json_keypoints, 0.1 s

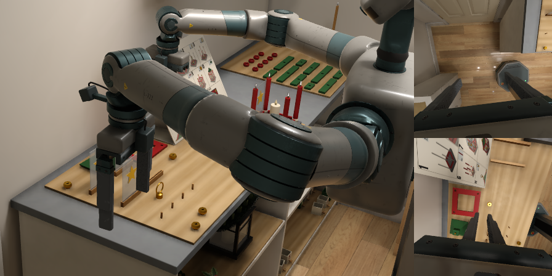R 716 -323 208, 0 0 -100, -100 10 0, 25. L 427 477 391, 0 0 -100, 0 -100 0, 128. Base. Camera -44 1377 1068, 30 -83 -47, -92 -38 8
{"right": {"points": [716.1, -322.3, 328.1, 738.0, -324.7, 208.0, 693.6, -320.4, 208.1]}, "left": {"points": [426.8, 476.9, 511.4, 426.7, 402.9, 391.4, 426.6, 550.9, 391.4]}, "base": [0.0, 0.0, 0.000]}

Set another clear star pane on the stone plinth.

{"right": {"points": [753.8, -246.8, 319.1, 776.5, -249.0, 199.2, 732.1, -244.7, 199.0]}, "left": {"points": [426.7, 477.0, 511.1, 426.6, 402.9, 391.2, 426.5, 550.9, 391.1]}}
